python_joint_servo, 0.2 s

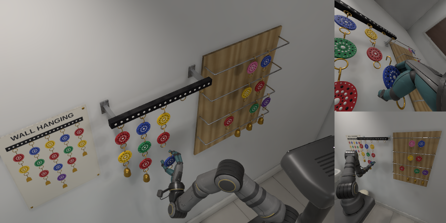R joints -33 45 7 110 58 -106 30, 532 165 1058, 100 0 0, 0 -77 64, 40, tips 13 12 105, 18 66 106, 3 63 105. Torso joints 565. Base. Camera -203 653 2167, 60 -40 -69, -55 -84 1
arm.servo_j([-0.576, 0.786, 0.129, 1.923, 1.017, -1.847, 0.522])
arm.gripper.move(0.040)
arm.move_thumb(0.013, 0.012, 0.105)
arm.move_index(0.018, 0.066, 0.106)
arm.move_middle(0.003, 0.063, 0.105)
torso.move(0.565)
base.move(0.000, 0.000, 0.000)

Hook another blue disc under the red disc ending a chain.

arm.servo_j([-0.574, 0.788, 0.128, 1.910, 1.018, -1.838, 0.513])
arm.gripper.move(0.037)
arm.move_thumb(0.014, 0.014, 0.105)
arm.move_index(0.018, 0.064, 0.106)
arm.move_middle(0.003, 0.064, 0.105)
